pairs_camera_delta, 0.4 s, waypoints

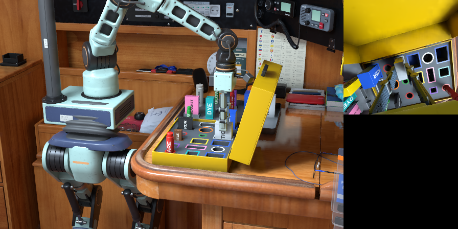R 176 28 1767, 1 94 34, -26 33 -91, 30. Base. Camera 720, -1 -94 -34

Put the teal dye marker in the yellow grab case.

position x=-2 y=-51 z=-6 rotation rx=-0.1 ry=-0.1 rz=+0.4 | base forward=+0 left=+0 turn_left=+0.0
